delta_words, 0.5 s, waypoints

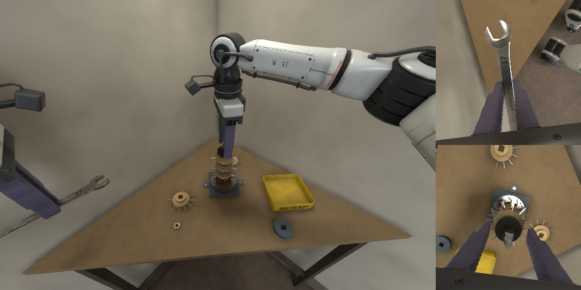R 23 317 378, 0 100 0, -19 0 98, 62. L -326 285 161, 0 100 0, 71 0 -71, 17. Base. Camera 506, 0 64 77, 100 0 0

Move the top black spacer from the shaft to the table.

R left 3 down 14 near 1 tipaway 0 close 40 L right 1 up 1 close 17 B500500500
